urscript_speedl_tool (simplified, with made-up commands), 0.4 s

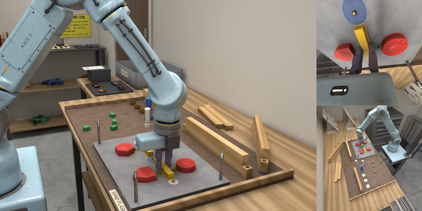R 23 400 723, -1 100 0, 92 1 40, 15. Base. Camera 445, 0 32 95, 100 -1 0

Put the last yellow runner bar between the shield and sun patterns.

speedl(in_tool([0.000, 0.000, -0.004, 0.00, 0.00, 0.00]), a=5)
rq_move(150)
set_base([0.000, 0.000, 0.000])
